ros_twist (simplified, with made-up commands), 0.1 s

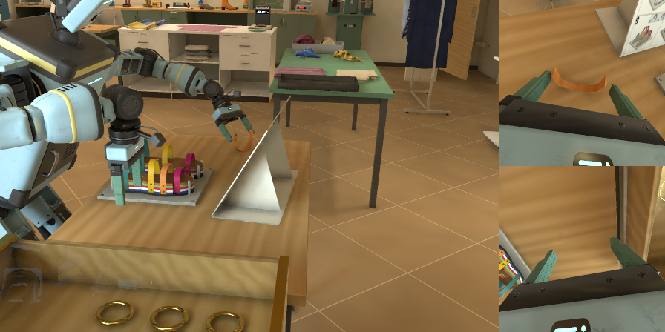R 398 -345 165, 0 0 -100, 0 -100 0, 101. L 544 446 65, 58 -41 -71, -58 -81 0, 110. Base. Camera 803 -1374 636, -11 93 -35, 99 13 2

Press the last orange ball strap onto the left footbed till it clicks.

right_twist: {linear: {x: 0.000, y: 0.000, z: 0.000}, angular: {x: 0.00, y: 0.00, z: 0.00}}
right_gripper: {position: 0.101}
left_twist: {linear: {x: 0.000, y: 0.000, z: 0.000}, angular: {x: 0.00, y: 0.00, z: 0.00}}
left_gripper: {position: 0.073}
cmd_vel: {linear: {x: 0.000, y: 0.000}, angular: {z: 0.00}}
